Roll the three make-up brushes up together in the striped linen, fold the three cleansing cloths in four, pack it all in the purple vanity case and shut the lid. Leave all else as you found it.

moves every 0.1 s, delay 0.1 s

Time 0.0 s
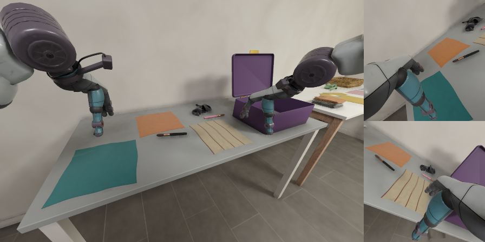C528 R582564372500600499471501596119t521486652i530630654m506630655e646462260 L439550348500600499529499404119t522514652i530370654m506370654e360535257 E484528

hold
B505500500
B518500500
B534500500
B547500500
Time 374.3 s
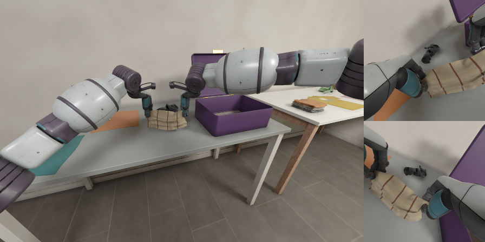C528 R508575416492600502493497600000t522555650i530571654m506568652e612505327 L457576416506600504506504400000t522445650i531427654m506431652e401561294 E484528

R500497508501497500500 L498494501500496499500
R500498505500497500500 L499495500500497499500
R500499503
hold
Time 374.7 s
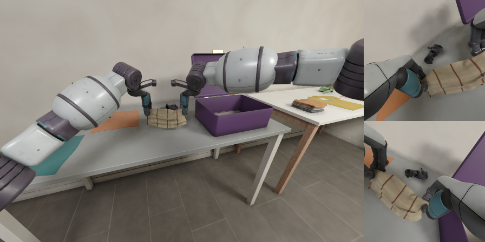C528 R508574419491600502488497599000t522555650i530571654m506568652e612506327 L457574417507600504512504401000t522445650i531427654m506431652e401560294 E484528

hold
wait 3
L499499500
hold
hold
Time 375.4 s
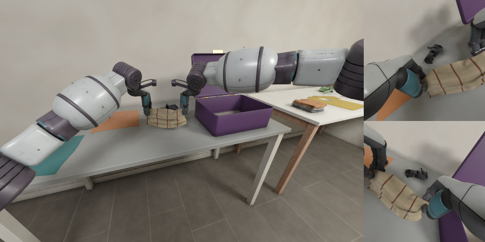C528 R508574419491600502488497599000t522555650i530571654m506568652e612506327 L456573417506600504512504401000t522445650i531427654m506431652e401560294 E484528

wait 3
R499500504 L499501503500499500500
R498500508500499500500 L499502506500497500500
R498501513500498499500 L498504509500496500500
R498502515500498499500 L498506509500496500500
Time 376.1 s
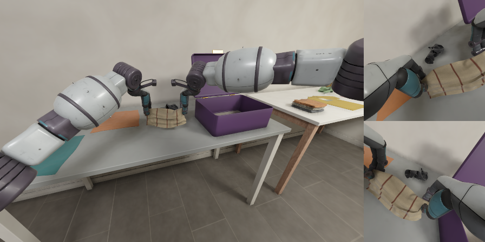C528 R507574421491600502488497599000t522555650i530571654m506568652e611506328 L456574418506600504514503401000t522445650i531427654m506431652e402560295 E484528

R498502514501497500500 L499508505500496500500
R498503512501497500500 L500509501501496500500
R499504510500498499500 L500511498501496500500
R498505507500497499500 L501512497500497500500
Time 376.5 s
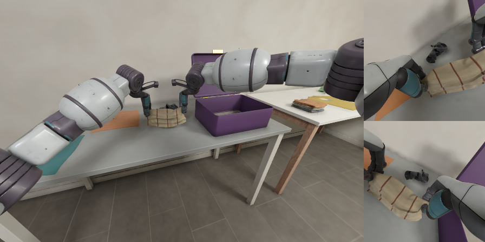C528 R506575426492600502484496599000t522555650i530571654m506568652e607507330 L455577420506600505519504402000t522445650i531427654m506431652e404561296 E484528

R499507505501497500500 L501512496500497500500
R500510503501497500500 L501510495
R501513502500497500500e502510502 L502507493500499500500
R500513501500497500500 L502505492500499500500
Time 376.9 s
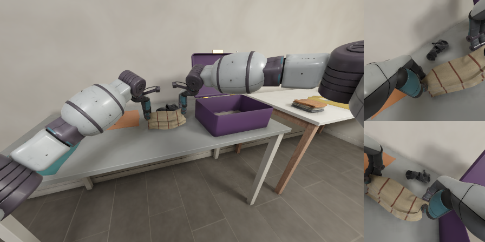C528 R506578429493600502480496598000t522555650i530571654m506568652e606509331 L456582418506600506523504403000t522445650i531427654m506431652e403564294 E484528

R500512499500498501500 L501505490
R501508496 L502505489499499500500e493503496
R502506491500499500500 L502504488e493502496
R502504488 L503503487e493503495
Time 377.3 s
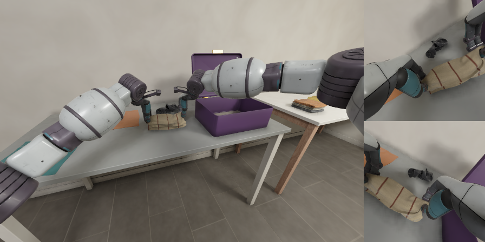C528 R506583428492600502477496597000t522555650i530571654m506568652e607512331 L457584414506600506525504403000t522445650i531427654m506431652e401566293 E484528

R502503486500499500500 L502503488
R503505485 L502504489
R503505487i499485494 L502505489
R503505488 L502505489
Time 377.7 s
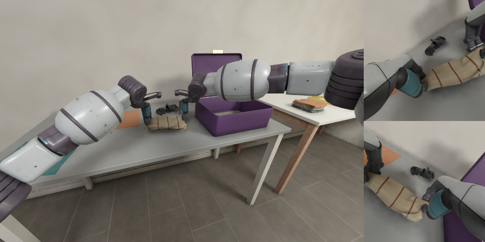C528 R507585423492600502475496597000t522555650i530571654m506568652e611512330 L458586409506600505525504403000t522445650i531427654m506431652e398568291 E484528

R502505488 L502504489
R502505488 L502504490
R502505488 L502505490
R503505489 L502505490
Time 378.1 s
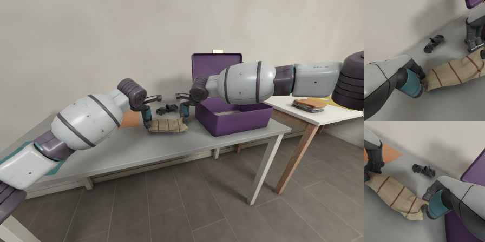C528 R508587417492600502475496597000t521555650i530571654m506568652e614512328 L459588405506600505525504403000t522445650i531427654m506431652e396570288 E484528

R502505489 L502505489
R502505489499499500500 L502505489
R502505488 L502505489
R503505488 L502505490
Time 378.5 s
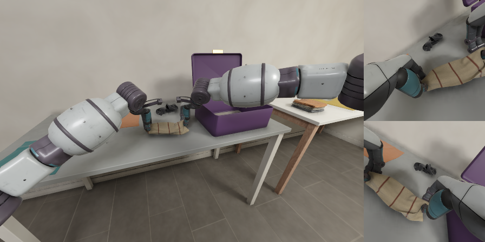C528 R509589413492600502475496597000t521555650i530571654m506568652e617512327 L460590400506600505525504403000t522445650i531427654m506431652e394573286 E484528

R502506488 L502505490e495502496
R502506489 L502505490e494501495
R502506489e508506497 L502504489
R503505489e507504497 L502505489
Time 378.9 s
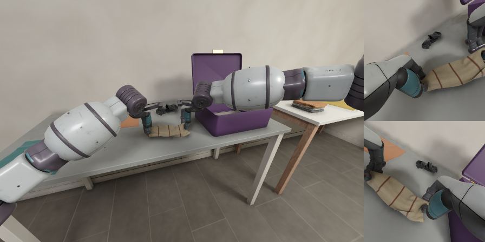C528 R510591408492600501475497597000t521555650i530571654m506568652e620513325 L460592396506600505525504403000t522445650i531427654m506431652e392574284 E484528

R503506488e507504497 L503506489
R502505489e505500497 L502505490
R502506490e504502498 L502505491
R501504491t503515494 L501504492
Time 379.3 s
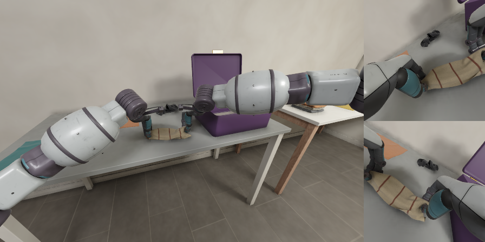C528 R511594403492600501475497597000t521555650i530571654m506568652e623515324 L462594391506600505525504403000t522445650i531427654m506431652e390576282 E484528

R501505493t503516493 L501504494
R501504495t502513495i499487495m500497499 L501503496
Rt502509497i499490496m500499499
R501504499t501504499i500493498m500501500
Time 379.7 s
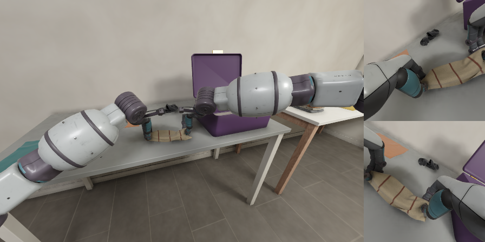C528 R512595400492600501475497597000t521555650i530571654m506568652e624515324 L462596389506600505525504403000t522445650i531427654m506431652e389578281 E484528

Rt501502500i500494499
Ri500494498
Rt501499501i500497499m500501501
hold
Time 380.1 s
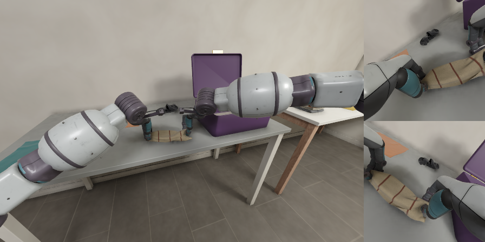C528 R512596400492600501475497597000t521554651i530571654m506569653e624515323 L462596389506600505525503403000t522445650i531427654m506431652e389578280 E484528

Rt501501500i500496499
Rt501503499m500499500
Rt501504499i499495499
R500500500501500500500t501505498i499495498
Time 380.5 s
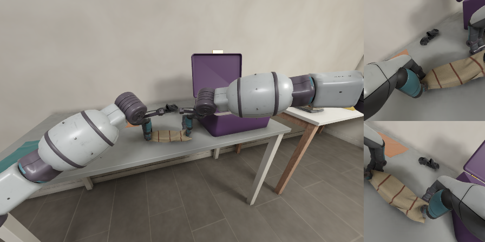C528 R512596400492600501475497597000t521552652i530570654m506569653e624515323 L462596389506600505525503403000t522445650i531427654m506431652e389578280 E484528

Rt501500499i500499499m500503500 Lt501492496i499511496m500499500
R500499500t501487501i500509500m500512501 L500500499t500510501i499497499m500489502
Rt501477502i500517501m500514501 L500499499t500525503i499486500m500485502
R500498500t500477502i500518501m500515501 L500499500t500528503i499482501m500485502
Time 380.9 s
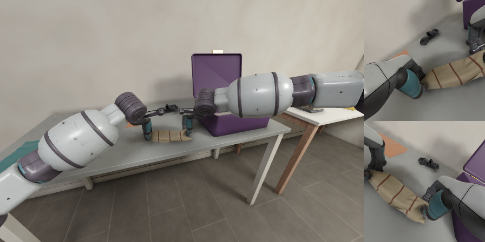C528 R512596400492600502475496597009t522546652i530574654m506576654e624515323 L462596388506600505525503403003t522449650i530427653m506425653e389578280 E484528

Rm500511500 L500498500m500489501
R500499500 Lt500509500i500495500
R500499500 L500499500t500502500i500499500
L499499500
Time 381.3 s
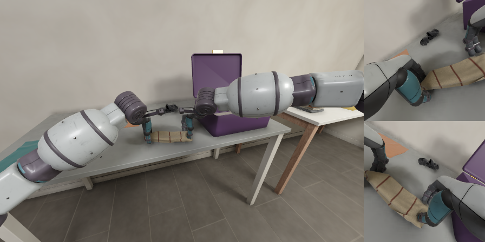C528 R512595400492600502475496597041t521527653i530589655m506589654e624515323 L462595388506600505525503403042t522473653i530411654m506412655e389577280 E484528

R501499500
L499499500
R501499500 L499499500
R501499501
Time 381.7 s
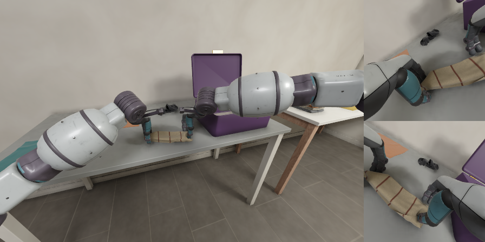C528 R512595400492600502475496597042t521527653i530589655m506590654e625515323 L462595388506600505525503403042t522473653i530410654m506411655e389577280 E484528

L499500500
R501500500
hold
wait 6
R501496500t500499500i500501500 L498495500t500501500i500499500m500499500
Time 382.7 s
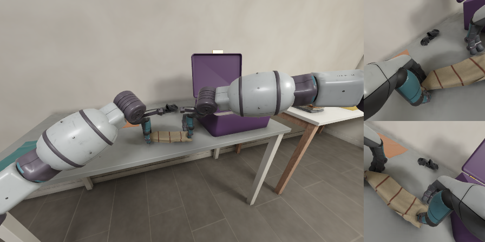C528 R513594400492600502475496597042t521527653i530589655m506590654e625515323 L461595388506600505525503403042t522473653i530410654m506411655e388577280 E484528

R503491501 L496490499
R505485501499500500500 L494484499501499500500
R506482501 L493480498
R505480501 L492478498
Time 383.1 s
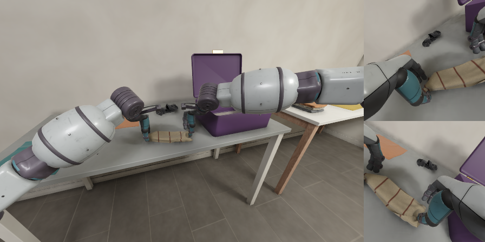C528 R514590400492600501475497597043t521526653i530590655m506590654e626513322 L460590388506600506526504403044t521474653i530410654m506410655e388576280 E484528

R503480500 L491479498
R502480501e502495497 L491481498
R501480501e502495497 L490481498e494487500
R501482500e500495498 L491482499
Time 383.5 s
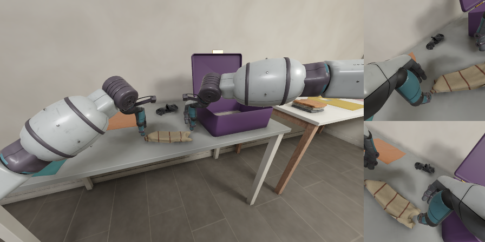C528 R515581401492600501475497597043t521526653i530590655m506590654e627510320 L456581387506600506526504404044t521474653i530410654m506410655e386572280 E484528

R501483500 L492484498
R501487500 L494489498
R500491500 L495491499
R500496500
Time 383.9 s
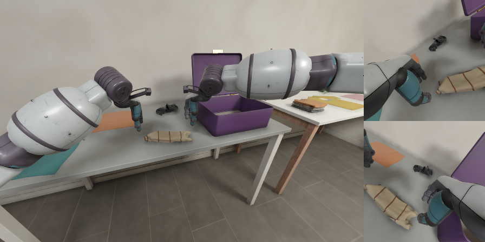C528 R516575400492600501475497597043t521526653i530590655m506590654e628508319 L453575386506600506526504403044t521474653i530410654m506410655e384568280 E484528

hold
L500500500
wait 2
B502503500
B506507501
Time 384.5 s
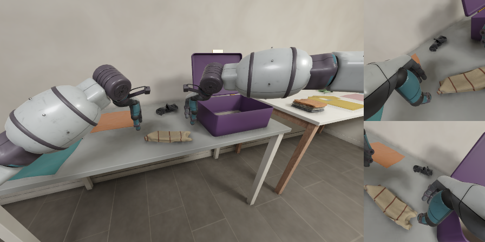C528 R516574400492600501475497597043t521526653i530590655m506590654e628507319 L452574386506600506526504403044t521474653i530410654m506410655e384567280 E484528

B511513501
B516519502
B520524503
L498501501 B524528503
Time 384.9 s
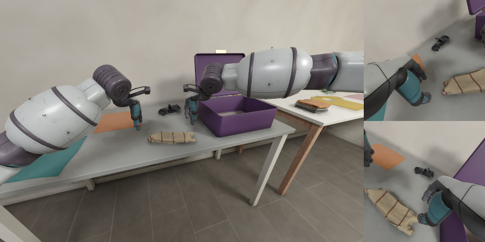C528 R516574400492600501475497597043t521526653i530590655m506590654e627507319 L452574386506600506526504403044t521474653i530410654m506410655e383567280 E484528

B527531503
B529534503
B530536504
B531537504
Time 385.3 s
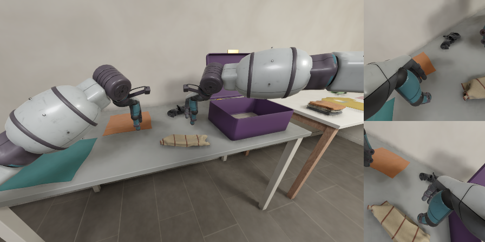C528 R516574400492600501475497597043t521526653i530590655m506590654e628507319 L452574386506600506526504403044t521474653i530410654m506410655e383567280 E484528

B531537504
B531537504
B531536504
B529534504
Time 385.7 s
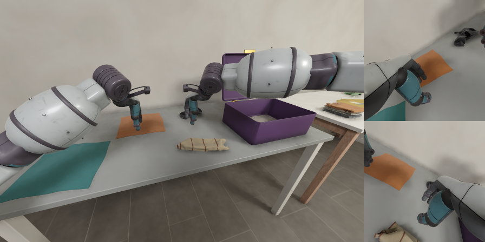C528 R516574400492600501475497597043t521526653i530590655m506590654e628507319 L452574386506600506526504403044t521474653i530410654m506410655e384567280 E484528

B526531503
B523527503
B520523502
B516519502
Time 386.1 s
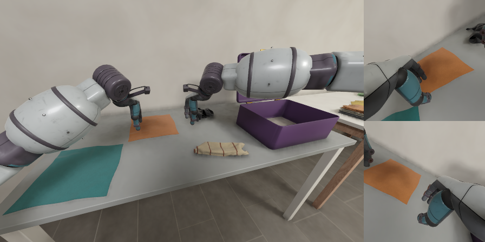C528 R516574400492600501475497597043t521526653i530590655m506590654e628507319 L452574386506600506526504403044t521474653i530410654m506410655e384567280 E484528

B511514501
B506508501
hold
hold
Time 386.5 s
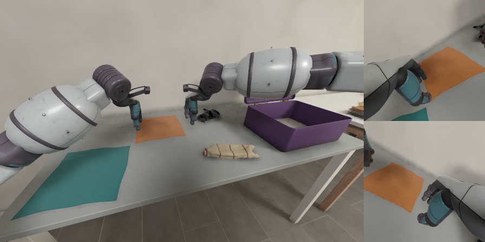C528 R516574400493600501475497597043t521526653i530590655m506590654e628507318 L452574386506600506526504403044t521474653i530410654m506410655e384567279 E484528

hold
hold
hold
hold
